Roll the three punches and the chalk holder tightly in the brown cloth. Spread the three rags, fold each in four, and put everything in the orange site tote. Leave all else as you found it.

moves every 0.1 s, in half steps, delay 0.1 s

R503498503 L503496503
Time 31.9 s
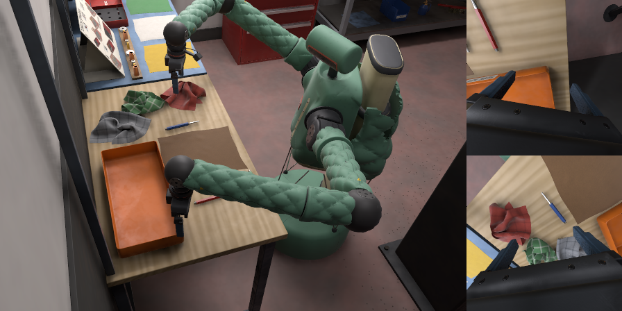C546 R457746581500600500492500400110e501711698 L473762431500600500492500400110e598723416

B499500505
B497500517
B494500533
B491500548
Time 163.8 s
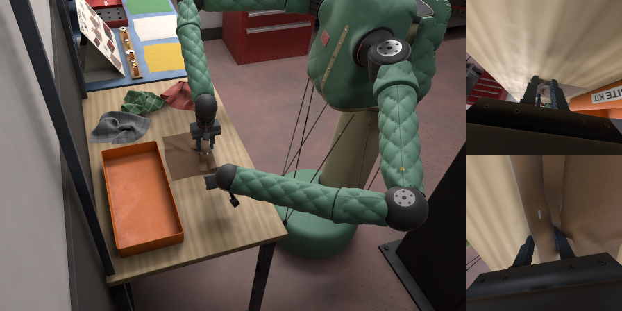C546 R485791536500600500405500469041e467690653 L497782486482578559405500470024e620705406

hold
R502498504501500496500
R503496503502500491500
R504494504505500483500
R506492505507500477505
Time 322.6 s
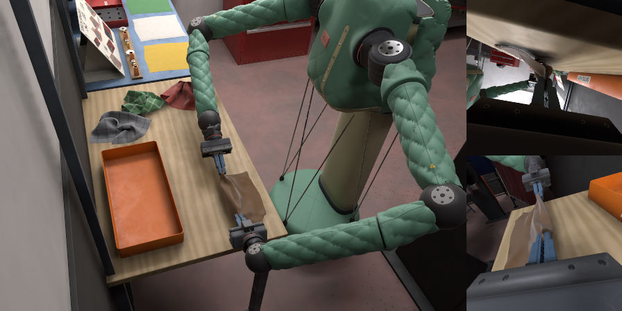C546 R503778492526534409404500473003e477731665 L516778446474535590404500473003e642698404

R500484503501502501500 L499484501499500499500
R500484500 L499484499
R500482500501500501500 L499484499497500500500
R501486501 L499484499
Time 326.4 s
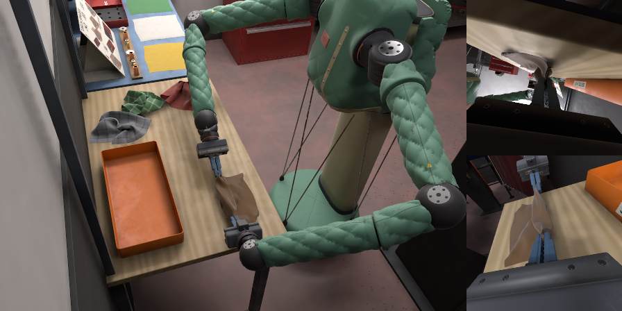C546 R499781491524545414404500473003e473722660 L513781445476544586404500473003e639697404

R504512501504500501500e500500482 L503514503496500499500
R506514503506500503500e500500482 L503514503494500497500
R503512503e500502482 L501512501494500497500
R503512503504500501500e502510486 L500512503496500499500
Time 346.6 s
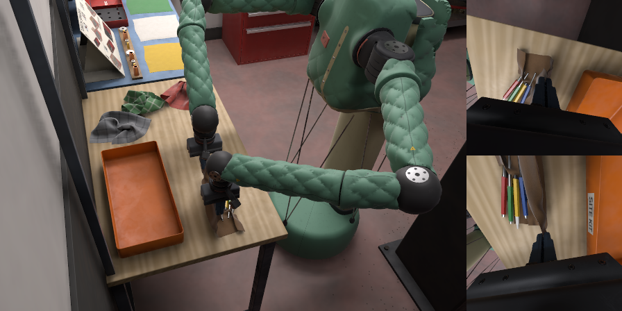C546 R486766488500600500405500470002e476668608 L500768442500600500405500470002e618683405

R492496500 L492496500
hold
hold
hold
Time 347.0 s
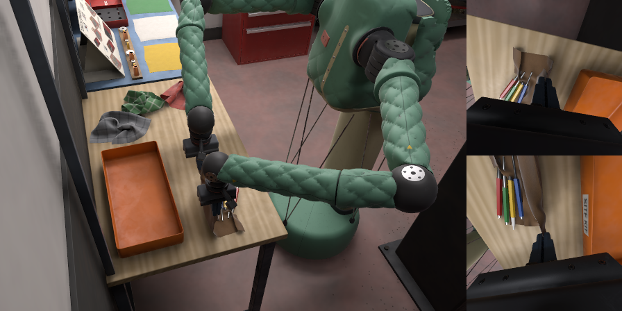C546 R483766487500600500405500470002e476669608 L498768441500600500405500470002e616683405

hold
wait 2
R499498501 L499496501
R496498499 L496496499
R491496498 L491494498
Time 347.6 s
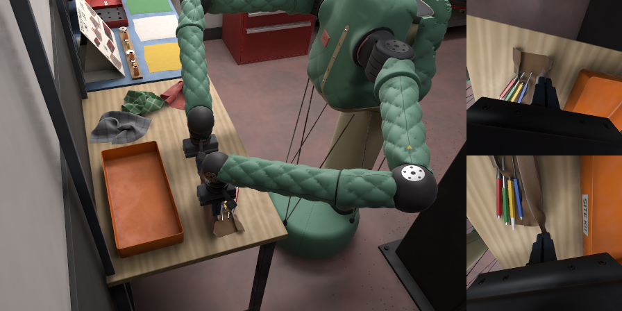C546 R483766487499600500405499470002e476669608 L497768441500600500405500470002e616683405

R487494496 L487494496
R484494497 L486492495
R483494495 L486492495
R484492494 L483490495
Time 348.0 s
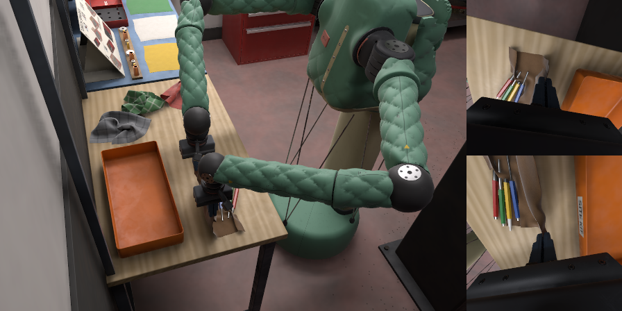C546 R480765486500600500405500470002e476669607 L495767440500600500405500470002e614683405

R484490494 L483490495
R484490494 L486490495499498501500
R483490495500500500500 L487490494
R486490495 L487490494
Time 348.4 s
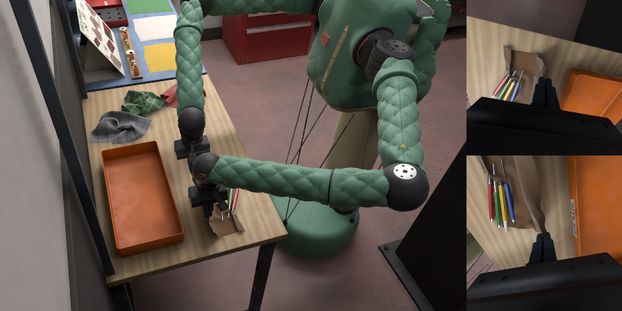C546 R476764484500600500405500470002e477670606 L491766438500600500405500469002e611682406

R486490495 L486488495
R484488494 L484488497
R485488492e508516483 L483486495e468496509
R485486492e509516475 L484486494
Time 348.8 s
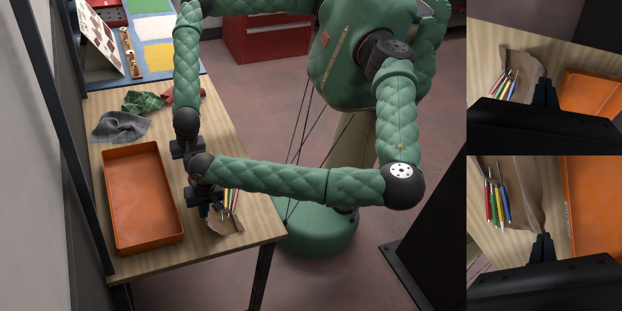C546 R472763483500600500405500470002e477670605 L487765436499600500405499469002e609682406

R485484492e510512474 L484482491
R485482492 L485484492
R484482494 L485482492
R486484495 L487482494
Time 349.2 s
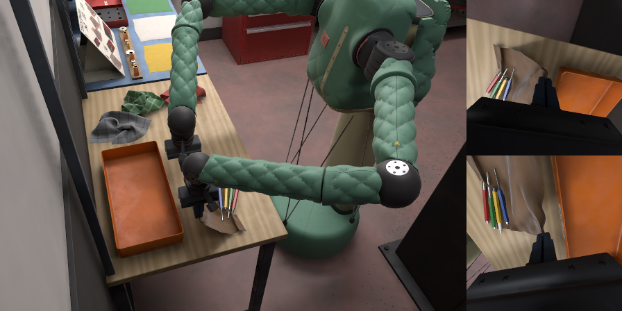C546 R469760480500600500405500470002e478669603 L484762434499600500405499469002e606681407

R489484498 L488480495
R491482498 L491480498
R494480497 L494480500
R497480500 L496480502
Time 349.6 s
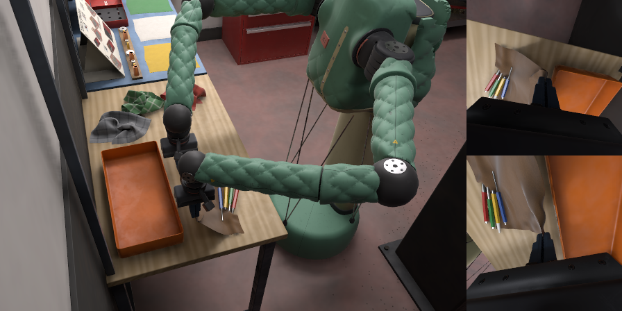C546 R466757479500600500405500470002e478669602 L481759433499600500405500469002e605680408

R500480503 L499480501
hold
L503492503
hold
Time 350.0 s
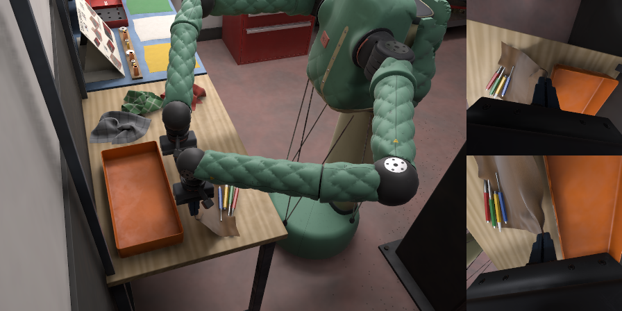C546 R466755479500600500405500470002e479667602 L481757433499600500405499469002e604679408

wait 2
R503496503
hold
R503492503 L502492504
R502486504 L503486503
R502480504 L501480501
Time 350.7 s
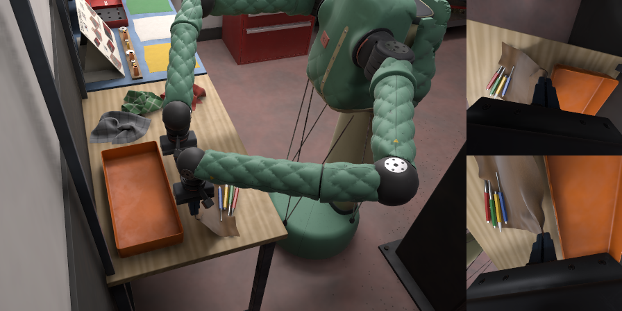C546 R466754479500600500405500470002e479667602 L481756433499600500405499469002e605679408

R503476503 L503476503e482490505
R503476503 L502474504e482490505
R503474503 L503474503
R503474503 L503476503
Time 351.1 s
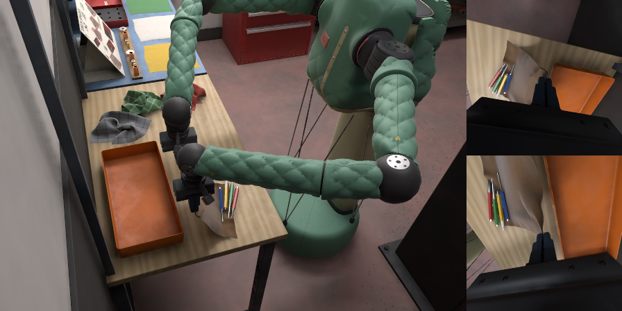C546 R466750479500600500405500470002e479665603 L481752433499600500405499469002e605677408

R503476503 L504474504
R504476504 L504474504
R503476505 L504474504
R504474504 L504476504
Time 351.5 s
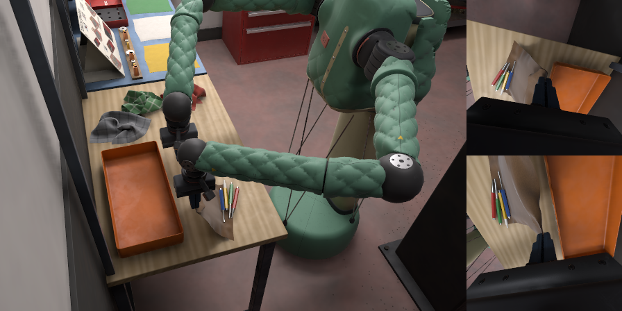C546 R467746479500600500405500469002e479663603 L482748433499600500405499469002e606676407

R504476504 L504476504
R504476504 L504476504
R504478504 L504476504
R507478504 L507478504
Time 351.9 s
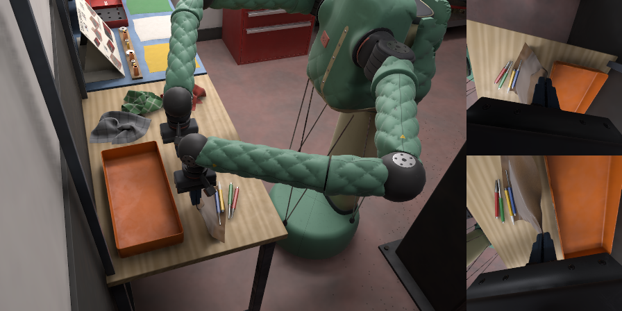C546 R467741479500600500405500470002e479660604 L482743433499600500405499469002e607675407

R510480507 L509478505
R510478507 L510478507
R512478508 L510478509
R512478508 L512480508
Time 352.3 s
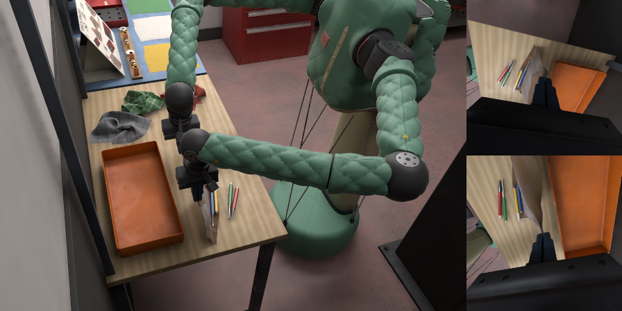C546 R469738480500600500405500469002e479658605 L484740434499600500405499469002e608674407

R512480508 L512480508
R513480509 L513480509
R515482511 L515480511
R513482512 L515480511
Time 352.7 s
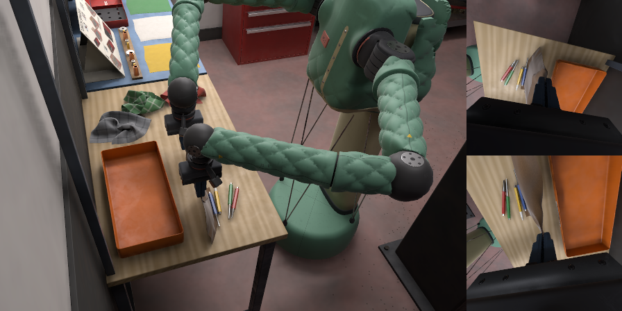C546 R471734481500600500405500470002e479656607 L486736435499600500405499469002e610673407

R512482511 L513480509
R512484508 L512484508e493496502
R510488507 L510488507e486494504
R506490505 L506492505
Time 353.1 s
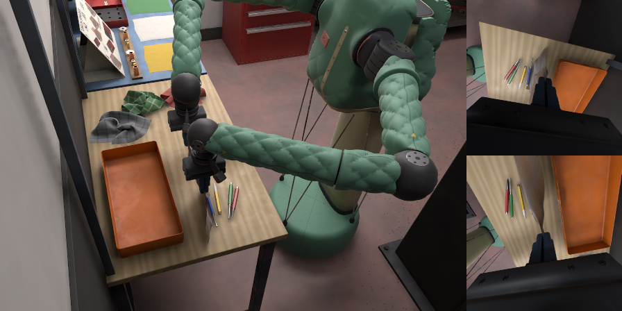C546 R474732482500600500405500470002e479654608 L488733436499600500405499469002e612672406

L504494504
hold
hold
R503496503
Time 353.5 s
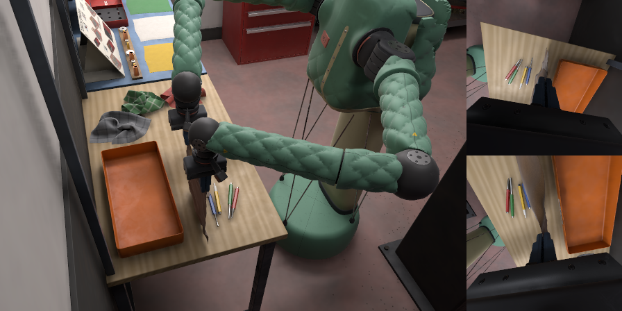C546 R474731483500600500405500470002e479653609 L489733436499600500405499469002e613671406

hold
hold
hold
hold
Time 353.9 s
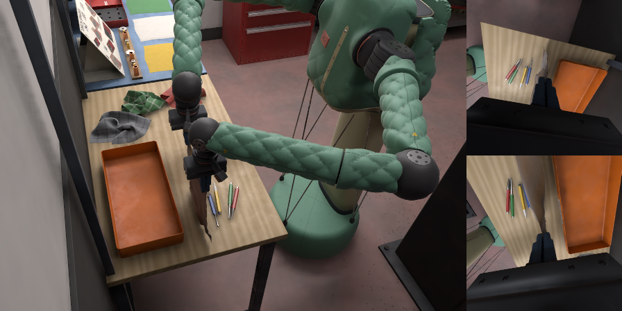C546 R474731483500600500405500470002e479653608 L489733436499600500405499469002e613671406

hold
hold
hold
hold
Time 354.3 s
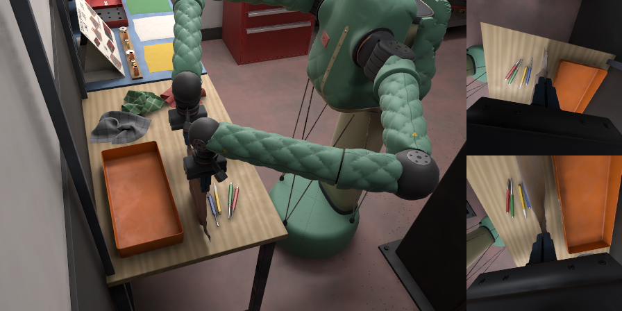C546 R474731483500600500405500470002e479653608 L489733436499600500405499469002e613671406

hold
hold
hold
hold
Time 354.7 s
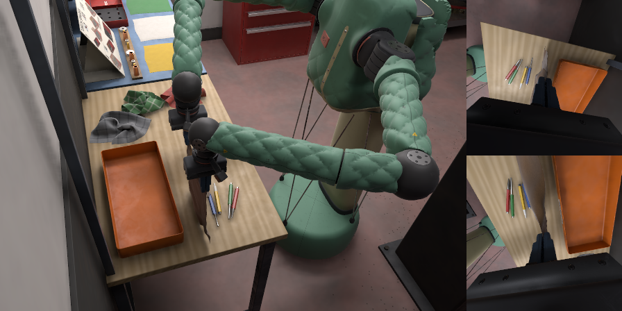C546 R474731483500600500405500470002e479653608 L489733436499600500405499469002e613671406

hold
hold
R503494508 L503492508
R505490515 L502488515
R506482527 L504482525
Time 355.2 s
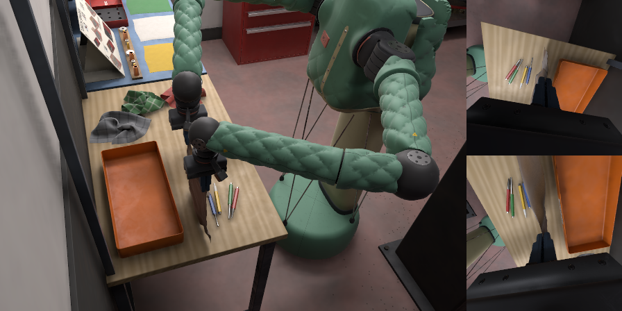C546 R474731483500600500405500470002e479653609 L489733437499600500405499469002e613671406

R509476535 L507478534
R509472541500500497500 L509474541
R511472542 L511472542501500499500
R511474545 L512474543
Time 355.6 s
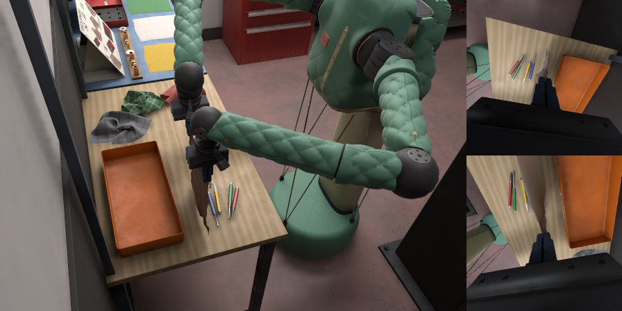C546 R476726490500600500405500469002e477650615 L490728444499600500405499469002e612670406

R511474545e497488524 L512476543
R514478545 L512478543
R514480545 L514480545
R514484545 L514486545e478490507
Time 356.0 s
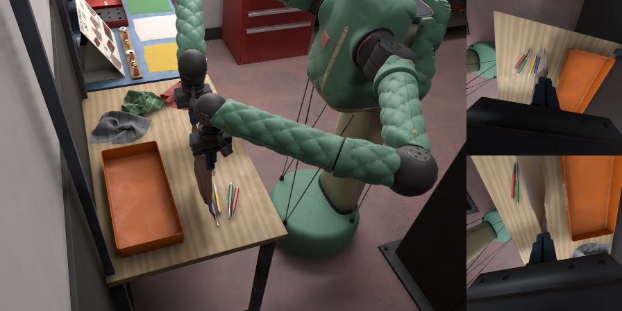C546 R478722499501600500405500469002e476646624 L493724452500600500405500469002e611669407

R514486545 L514490545
R515494546 L514490545
R515496546 L515494546
R517498544 L515496546
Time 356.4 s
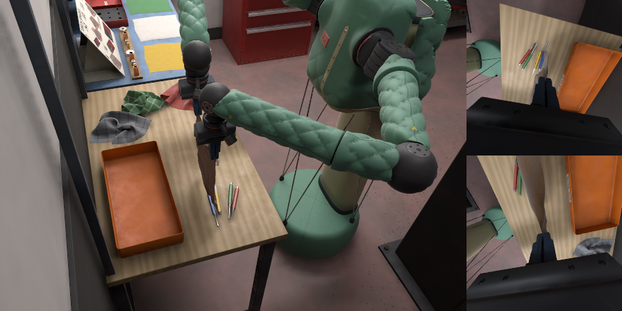C546 R481720508501600500405500469002e475643632 L495723461500600500405500469002e610667407

R518496546 L518498546
R518498546 L518498546
R518496546 L518496546
R520496547 L518496546
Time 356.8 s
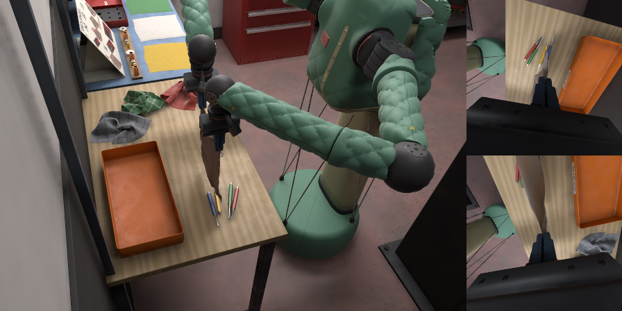C546 R484720517501600500405500469002e474642641 L498723470500600500405500469002e609667407

R518496549 L520496547
R520498547 L521496548e476494508
R521498548e500498527 L521496548
R521496548e500498527 L521496548
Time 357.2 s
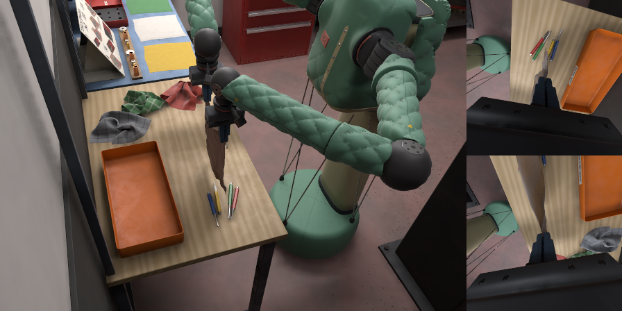C546 R488720526501600500405500469002e474642649 L502723479500600500405500469002e607666408

R521496546 L521498548501502499500
R522498547 L522496547
R522498547 L521498546
R524496545 L524498545
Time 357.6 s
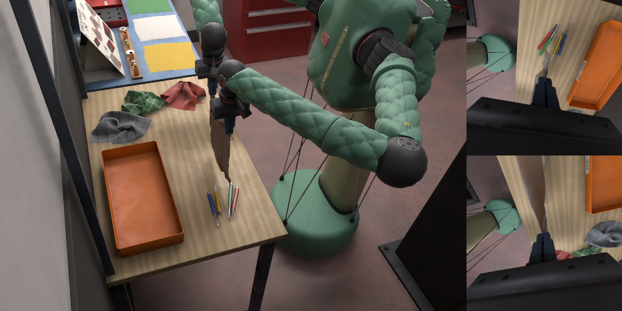C546 R492720535501600500405500469002e475640658 L506723489500600501405501470002e604665409

R524496545 L524498545
R525496544 L524496545
R525496544 L525496544
R525498541 L526496542
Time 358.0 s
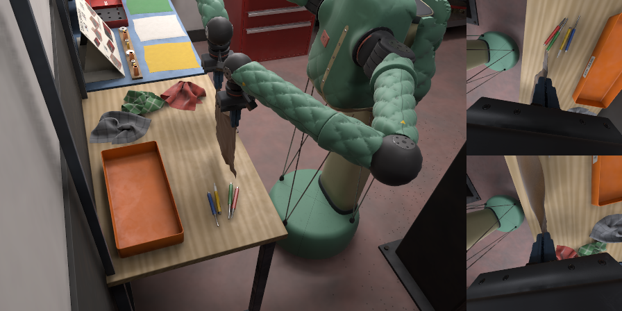C546 R497720544501600500405500469002e475639666 L511723498500600501405501470002e602665410

R525498541e504500525 L525496541e479492508
R526498542 L526498542
R526496540 L526496540
R529498540 L529498540
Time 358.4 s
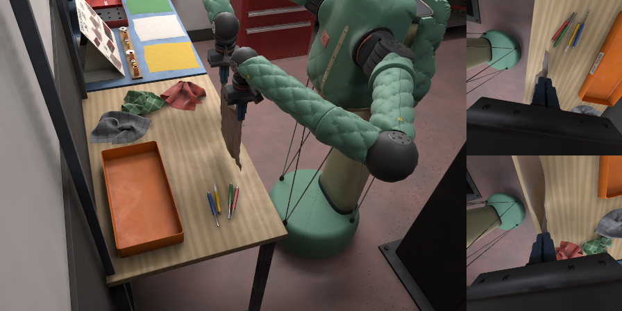C546 R502720553501600500405500469002e477638673 L516723506500600501405501470002e599663411

R532500539 L532500539
R535504542 L536504541
R539508543 L539506543
R541510545e503506521 L541508545
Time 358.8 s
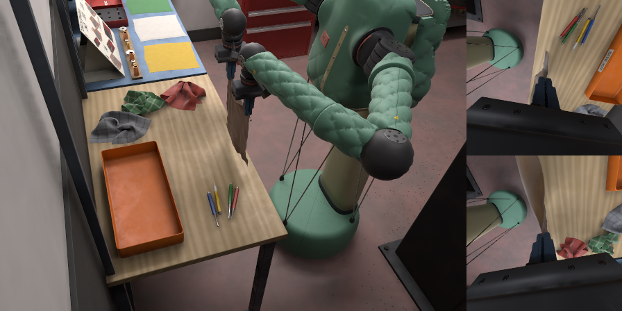C546 R508721560500600500405500469002e478638679 L523724514500600501405501470002e597663412

R539512540 L539510540
R525508526 L525508526
hold
hold
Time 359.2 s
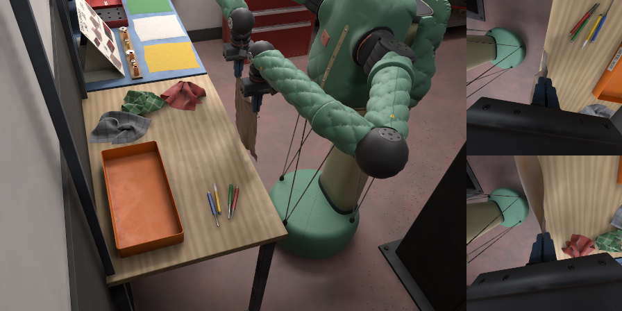C546 R514723567501600500405500469002e478638684 L529726520500600501405501470002e594663412

R501498501
L502496504
hold
R503496505 L502496507
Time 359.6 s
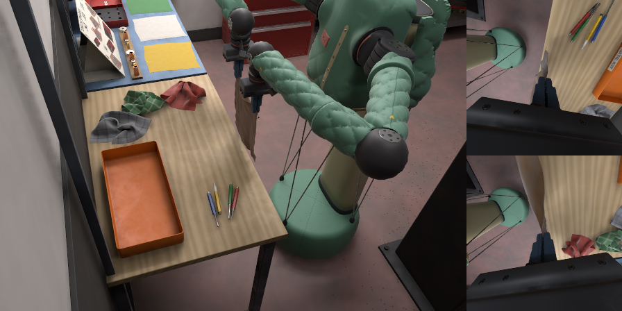C546 R514724566501600500405501469002e478639684 L529726520501600501405501470002e594663412

R503496505 L502496507
hold
hold
hold
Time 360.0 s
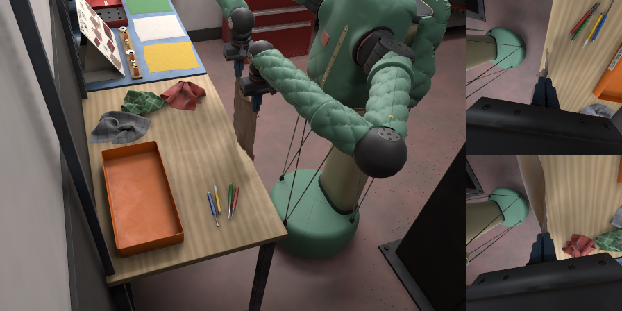C546 R514723567501600500405501469002e479638684 L529726520501600501405501470002e593663413

hold
hold
R502498504
R508502510 L508500510
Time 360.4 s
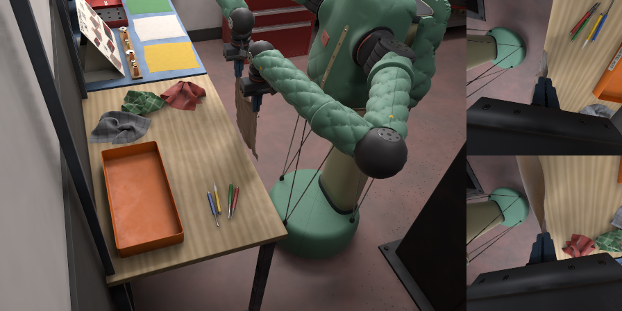C546 R514723567501600500405501469002e478638684 L529726520501600501405501470002e593663413

R521510522 L519510520
R528518528 L528518528e481502510
R525520526 L525520526
R517524518 L518522519
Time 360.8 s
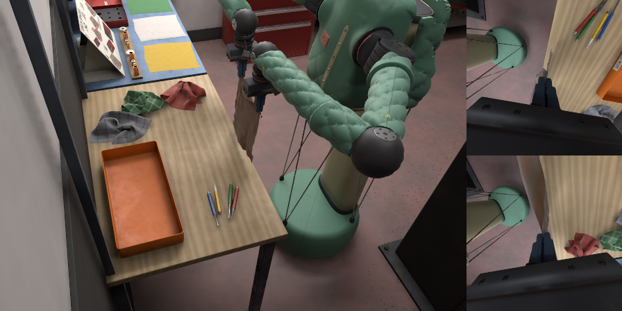C546 R518726571501600500405501469002e479640686 L533729524500600501405501470002e592663413

R510528509 L510528509500500500500
R506536503e491520489 L504536504
R501544501 L501542501
R501548501 L501548501
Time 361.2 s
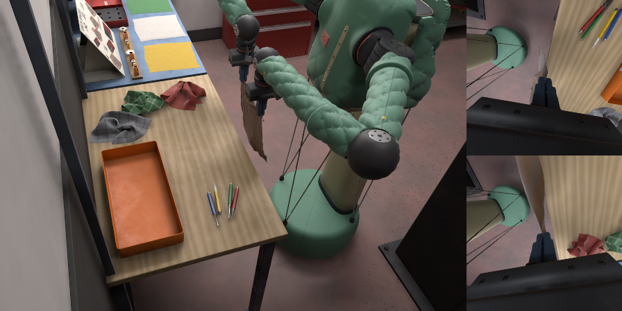C546 R520733572501600500405501469002e477643685 L534736525500600501405501470002e590666414

R502548504 L502548504
R502546504 L500546506
R500542503 L500540503
R493534499e492520488 L496534499e490516505
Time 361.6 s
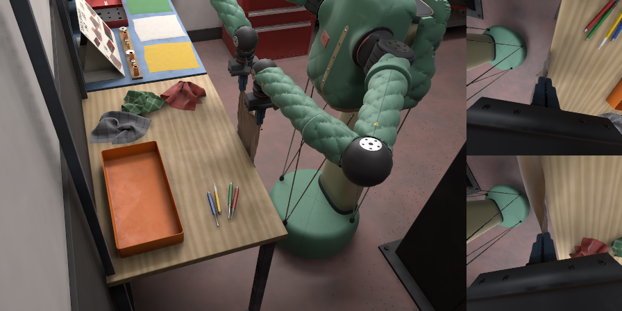C546 R520744572501600500405501469002e475649683 L534746525501600501405501470002e588672414

R484528497e494518492 L487528496
R474522493 L476524494
R463522491 L464522492
R454520488 L458520489
